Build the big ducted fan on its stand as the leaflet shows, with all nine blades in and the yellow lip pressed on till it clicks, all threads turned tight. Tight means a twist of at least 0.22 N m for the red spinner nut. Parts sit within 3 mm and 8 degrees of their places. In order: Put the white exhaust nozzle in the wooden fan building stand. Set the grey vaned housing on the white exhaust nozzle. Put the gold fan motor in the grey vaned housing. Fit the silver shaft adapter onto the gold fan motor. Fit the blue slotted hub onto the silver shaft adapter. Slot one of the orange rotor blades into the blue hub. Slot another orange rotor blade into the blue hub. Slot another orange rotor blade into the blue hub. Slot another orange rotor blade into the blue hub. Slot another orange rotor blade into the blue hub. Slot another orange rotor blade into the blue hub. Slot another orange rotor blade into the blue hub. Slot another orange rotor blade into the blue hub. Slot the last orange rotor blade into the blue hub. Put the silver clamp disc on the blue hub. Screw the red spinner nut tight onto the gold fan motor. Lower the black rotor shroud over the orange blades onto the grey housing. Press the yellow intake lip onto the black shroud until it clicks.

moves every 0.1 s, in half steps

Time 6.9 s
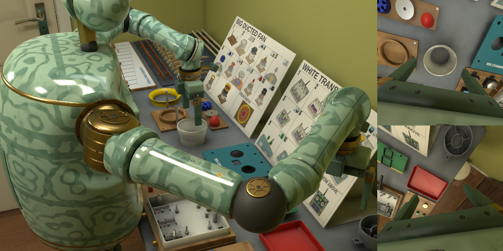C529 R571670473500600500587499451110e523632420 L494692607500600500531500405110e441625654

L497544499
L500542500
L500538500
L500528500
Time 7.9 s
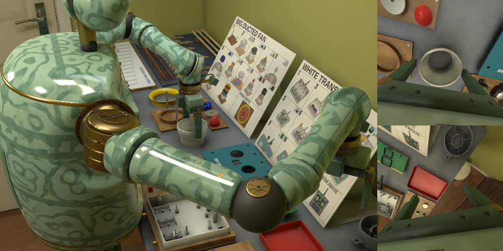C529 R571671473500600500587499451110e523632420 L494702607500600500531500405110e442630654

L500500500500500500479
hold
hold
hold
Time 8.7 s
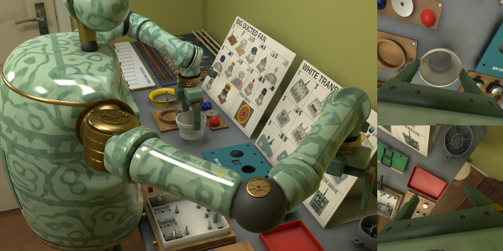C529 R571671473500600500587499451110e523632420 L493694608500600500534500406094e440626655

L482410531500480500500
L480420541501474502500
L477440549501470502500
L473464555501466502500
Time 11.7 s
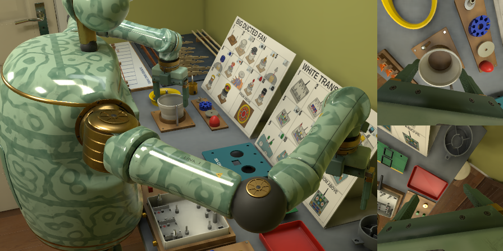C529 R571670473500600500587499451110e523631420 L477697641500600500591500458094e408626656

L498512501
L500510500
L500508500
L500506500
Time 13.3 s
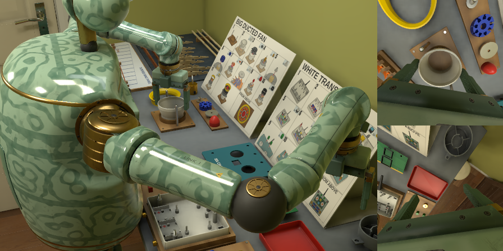C529 R571671473500600500587499451110e523632420 L477700641500600500591500457108e409626656

hold
hold
R503502501 L497494499
R521518507504500498500 L497474499
R541536516507500497500 L500454500
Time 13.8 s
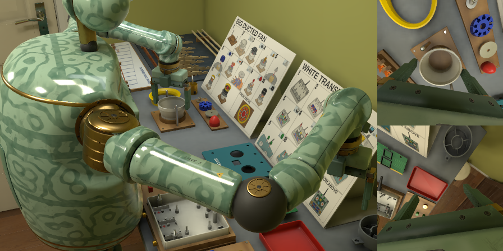C529 R573672473501600500587500451110e523632421 L477698641500600500591500457108e409626656

R561552526511500495500 L501444497500502500500
R575564530512500492500 L505446491500506500500
R580568532511500490500 L509464478498514501500
R580568532511500490500 L516482464498524501500
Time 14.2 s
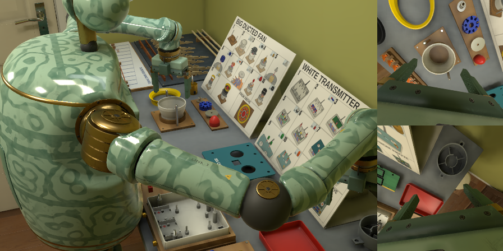C529 R587685479504600508587500451110e528640431 L478687639500600500588500453108e408625656

R580566532514500491500 L525494446500538500500
R575562530514500491500 L532498429501548502500
R555548522509500491500 L539498419500556500500
R538530515505500493500 L541500411500562500500
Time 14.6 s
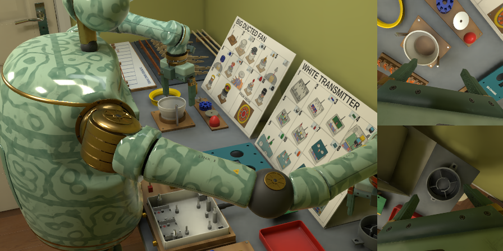C529 R602698486508598517587501451110e531645446 L485687625500600500568500426108e421624657

R519512506 L540502409500562500500e596496491
L539506410500560500500e596494487
R500500500 L539512412499560498500
L537516420499556498500
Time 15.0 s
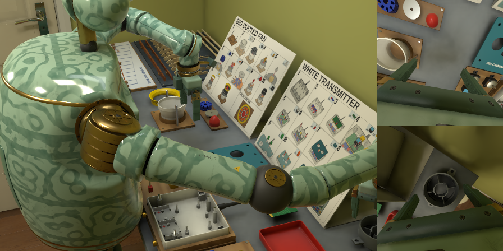C529 R604700487510598518587500451110e532645449 L494688606500600501528501404108e442624654

L528514440497540499500
L517510461500526500500
L507504483500512500500
hold
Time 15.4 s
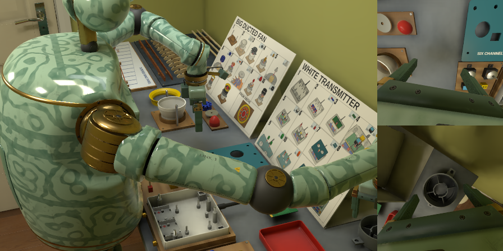C529 R604699487510598518587500451110e532645449 L499691597500600501506501400108e452626651

hold
L498498501499500498500
L497498499
hold
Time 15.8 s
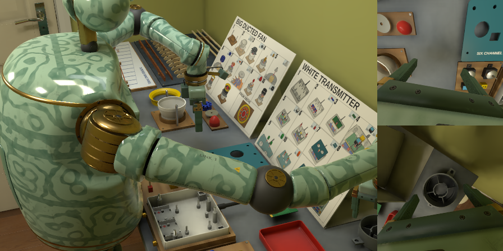C529 R604699487510598518587500451110e532645449 L499691597500600500506500400108e452626651

R497498499
hold
R499498498
hold
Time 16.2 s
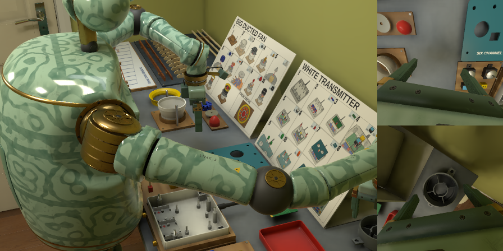C529 R604699487510598518587500451110e532645448 L498691597500600500506500400108e452626651

hold
R498516501
R498530501
R500534500
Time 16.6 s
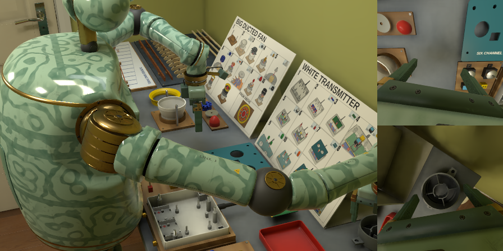C529 R604703487510598518587500451110e532647449 L498691597500600500506500400108e452626651

R500526500
R497516499
hold
hold
hold
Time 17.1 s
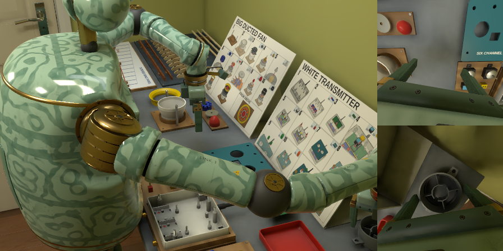C529 R604707487510598518587500451110e531648450 L498691597500600500506500400108e452626651

R500498500500500500479
hold
hold
hold
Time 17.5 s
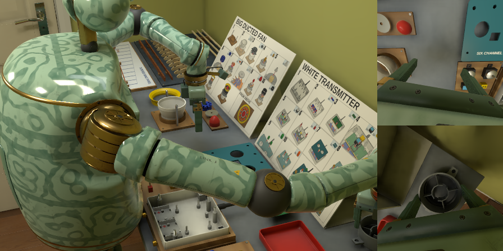C529 R604706487510598518587500451094e531648450 L499691597500600500506500400108e452626651

R493486499
R485464496500500500493
R469442491500500500504
R447428483
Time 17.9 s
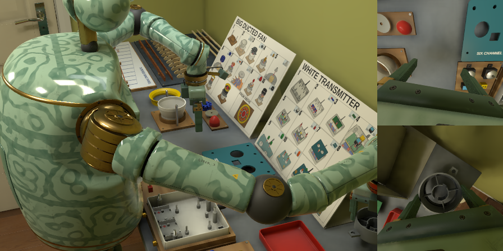C529 R600698485511598518587499451094e530647444 L499691597500600500506500400108e452626651

R429426477
R416436474
R405454473
R399476471
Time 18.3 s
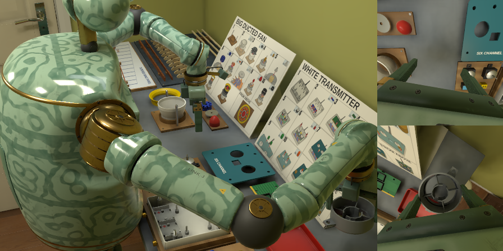C529 R582686480511598518587499451094e523644425 L498691597500600500506500400108e452626651

R396490468
R393498467
R397500475501496502500
R407498487501488502500
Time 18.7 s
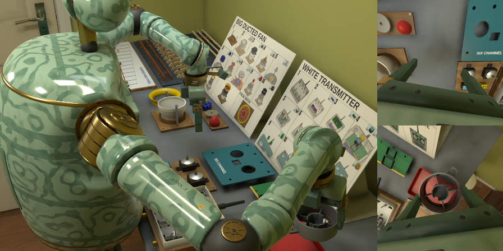C529 R560685474511598518588499453094e511643409 L498691597500600500506500400108e452626651

R418500511499476503500
R430500539499462503500
R439500563499448503500
R447500579501440502500
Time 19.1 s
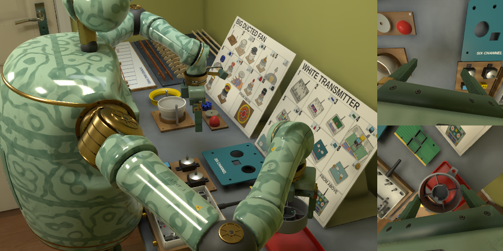C529 R546685483504598520598499482094e510643407 L498691597500600500506500400108e452626651

R449500587501434502500
R449500587501432502500
R449498587500434500500
R449498587500434500500
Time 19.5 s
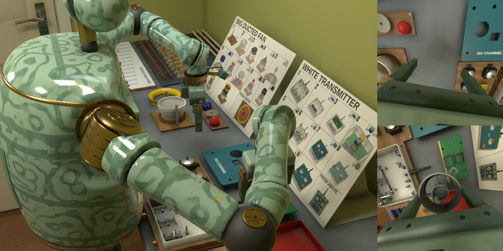C529 R535686502494598519595500531094e519646420 L499691597500600500506500400108e452626651

R449500587500434500500
R451500586501434502500
R452500584501434502500
R452500584500436500500
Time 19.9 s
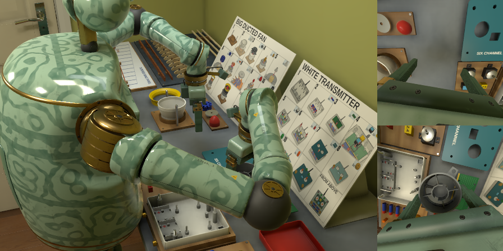C529 R524686520485598513569501573094e529646439 L499691597500600500506500400108e452626651

R457502572502444499500
R468502553503458501500
R482502531501476502500
R491500513500490500500
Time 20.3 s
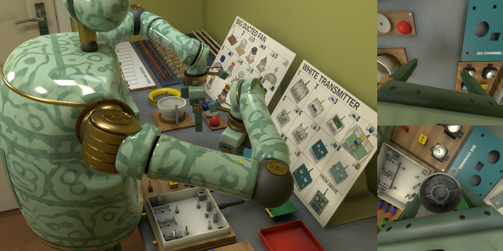C529 R518687530481598509546501589094e533645453 L498691597500600500506500400108e452626651

hold
hold
hold
R500496500 L500496500
R500484500e496480497 L500484500e499484498
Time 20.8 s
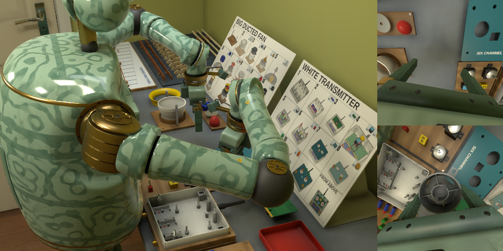C529 R518687530482598509546501589094e533645453 L499690597500600500506500400108e452626651

R499468498e494458496 L498468501e496468495
R497454499e493444495 L497456499e493456495
R497446499502500499500e494440496 L496448497e493452495
R500448500e494442496 L499448498e493452495
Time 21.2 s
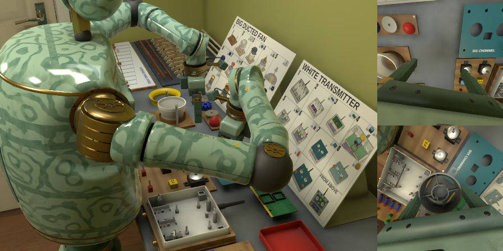C529 R518677530482598509546500589094e531634453 L498682597500600500506500400108e450617650

R502456499e492448497 L500454500e494456496
R499460498e493450499 L500460500e496458495
R497462499e493454499 L500462500e496460495
R500462500e493456499 L498462501e496462495
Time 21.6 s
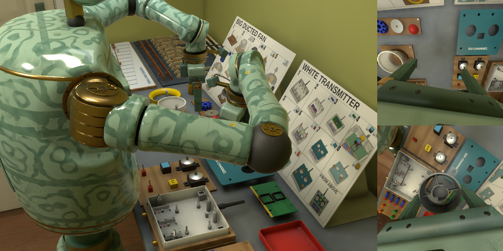C529 R518669530482598510546500589094e530623452 L498673597500600500506500400108e449608649

R500462500e492456502 L499462498e496462495
R500458500e494452501 L499458498e496458495
R499460498e494452501 L499460498e496458495
R499462498e494454501 L498462501e496460495
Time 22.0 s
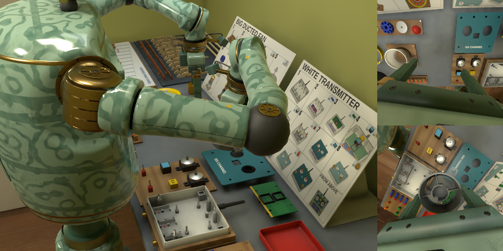C529 R518660530482598510546500589094e528614452 L498664597500600500506500400108e448599648

R500468500e494456501 L500470500e497464495
R500480500e494466501 L500482500e498474496
R500492500
hold
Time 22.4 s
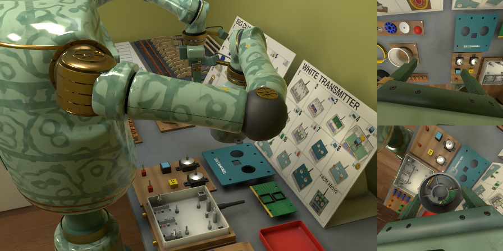C529 R518656530482598510546500589094e527607452 L498660597500600500506500400108e448594647

hold
hold
hold
B500501500
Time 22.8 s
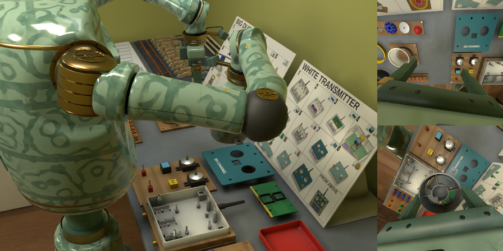C529 R518656530482598510546500589094e527607452 L499660597500600500506500400108e448594647

B500504500
B499510500
R498498501498500501500 B499516500
R495498504 B499521500
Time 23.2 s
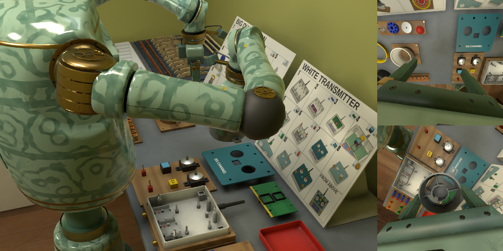C529 R517656533482598510546500589094e526607456 L497660600500600500506500400108e447594651

B499526500
B499531500
B498536500
B498541500
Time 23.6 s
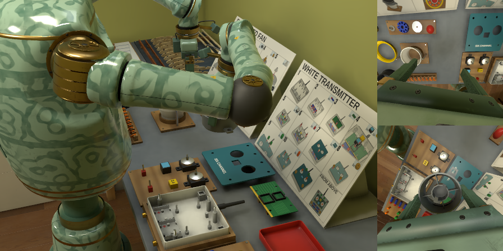C529 R513656545481598509546500589094e522607468 L493660613500600500506500400108e442594663

B498544500
B498548499
B497550499
B497552500
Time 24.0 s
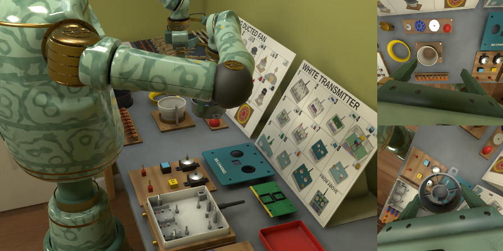C529 R506656564482598509547501589094e515607487 L486660632500600500506500400108e436594682

B497555500
R498498501 B497556500
B497557500
B498557500
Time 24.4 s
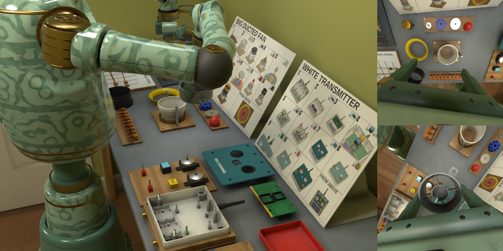C529 R497656587482598509546501589094e506607509 L478660654500600500506500400108e427594704

B498557499
B497555500
B497554500
B497551500
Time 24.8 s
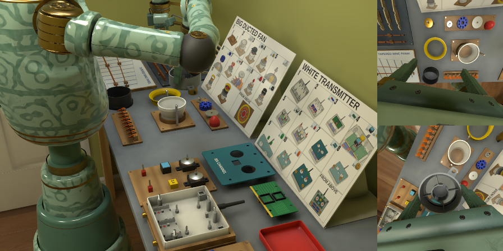C529 R489656609482598509547501589094e498607531 L470660676500600500506500400108e419594726

B498549500
B498546500
B498542499
B498538500
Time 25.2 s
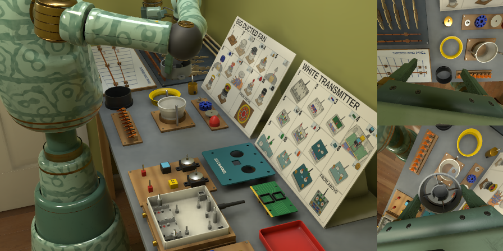C529 R483656628482598509547501588094e491607550 L463660695500600500506500400108e413594745

B498533500
B499528500
B499524500
B499518500
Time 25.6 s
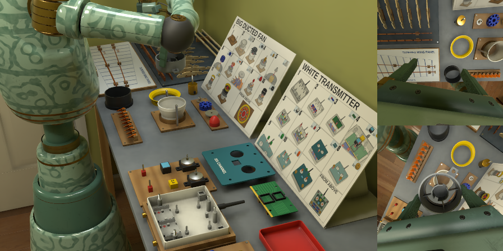C529 R478656639482598509547501588094e487607562 L459660707500600500506500400108e408594757

B499512500
B500507500
hold
hold
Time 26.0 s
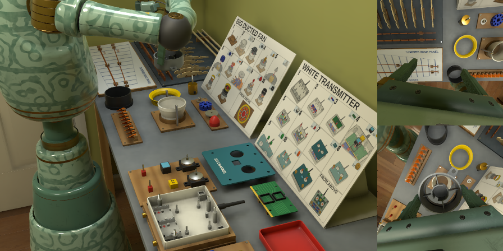C529 R477656643482598509547501588094e486607565 L458660710500600500506500400108e407594760

hold
hold
hold
hold
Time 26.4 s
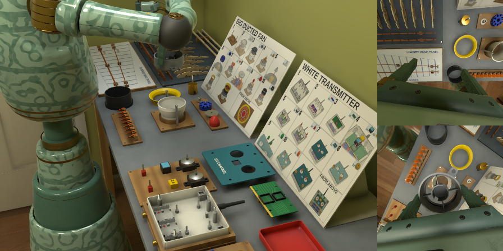C529 R477656643482598509547501588094e486607565 L458660710500600500506500400108e407594760

hold
R499520498
R499544498
R501568497
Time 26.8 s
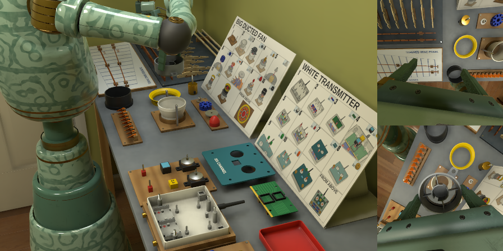C529 R477662642481598509547501588094e486609565 L458660710500600500506500400108e407594760

R502582499
R502584499
R501580497
R501562497
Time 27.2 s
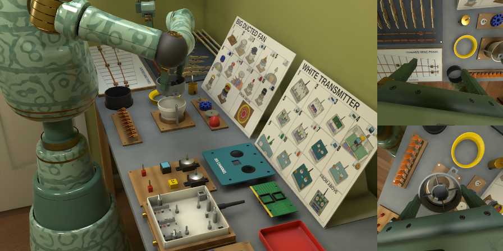C529 R478680642481598509547501588094e483619565 L458660710500600500506500400108e407594760

R499542498
R499520498
hold
R500498500
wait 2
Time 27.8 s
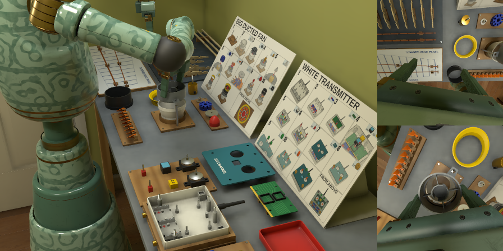C529 R478684642482598509547500588094e482622565 L458660710500600500506500400108e407594760

hold
R500500500
R497506499
R496510500
R497510499
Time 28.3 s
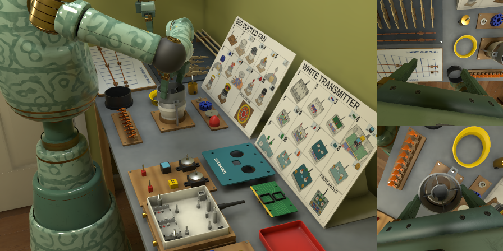C529 R477686642482598509547500588094e482622565 L458660710500600500506500400108e407594760

R500508500
R500508500
R497508499
R497510499
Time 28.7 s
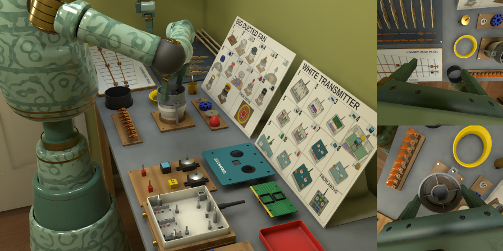C529 R477687642481598510547500588094e481623565 L458660710500600500506500400108e407594760

R498498501
hold
hold
hold
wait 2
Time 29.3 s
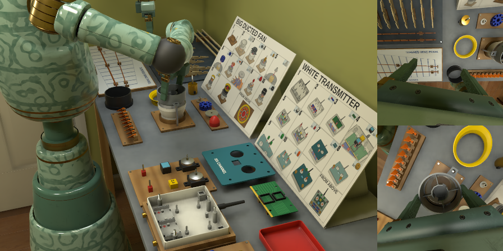C529 R477687642482598509547501588094e481623565 L458660710500600500506500400108e407594760

R498494501
R498490501
hold
R499496498
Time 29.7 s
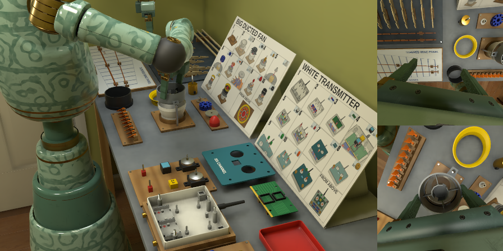C529 R477686642482598509547500588094e482623565 L458660710500600500506500400108e407594760

hold
R500498500
hold
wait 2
R499498498502502499500
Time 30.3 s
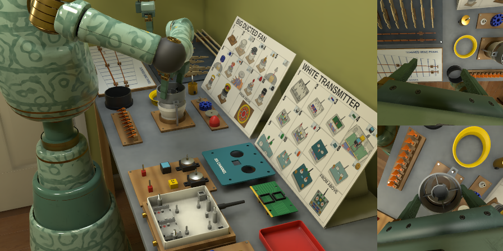C529 R477685642482598509547500588094e482622565 L458660710500600500506500400108e407594760

R499498498501502497500
R499502498
R498506501
R498510501
